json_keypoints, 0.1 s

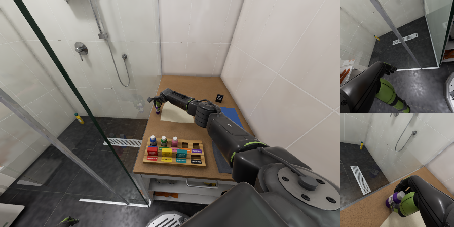R 738 -253 874, 11 6 -99, 99 -3 11, 27, tips 15 27 124, 21 68 125, 4 70 125, -12 65 122, -27 67 109. L 281 321 724, -17 0 -98, -98 0 17, 96, tips 15 12 123, 21 -106 124, 4 -106 125, -13 -107 122, -28 -104 102. Base. Head -27 42. Camera 97 -37 1421, 66 -34 -67, -45 -89 0
{"right": {"points": [725.0, -261.1, 993.3, 714.5, -252.8, 871.8, 761.6, -254.0, 876.8], "thumb": [15.0, 26.7, 124.2], "index": [21.3, 68.4, 124.8], "middle": [3.8, 69.8, 125.1], "ring": [-12.5, 64.6, 121.7], "little": [-27.3, 66.8, 109.4]}, "left": {"points": [302.0, 320.4, 841.8, 224.2, 320.9, 733.6, 338.4, 320.9, 713.5], "thumb": [15.0, 12.0, 123.1], "index": [21.1, -105.7, 124.2], "middle": [4.0, -106.2, 125.3], "ring": [-12.6, -106.9, 121.5], "little": [-28.2, -104.4, 102.2]}, "base": [0.0, 0.0, 0.000], "head": [-0.471, 0.732]}

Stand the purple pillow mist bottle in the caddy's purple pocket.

{"right": {"points": [724.9, -261.2, 997.0, 721.8, -253.0, 876.2, 754.2, -253.9, 879.7], "thumb": [15.0, 34.7, 122.2], "index": [21.0, 65.2, 124.1], "middle": [4.0, 66.6, 124.2], "ring": [-12.5, 64.5, 121.7], "little": [-27.2, 66.6, 109.4]}, "left": {"points": [302.0, 320.2, 841.8, 224.2, 320.7, 733.6, 338.4, 320.7, 713.6]}, "base": [0.1, 0.0, 0.000], "head": [-0.474, 0.730]}
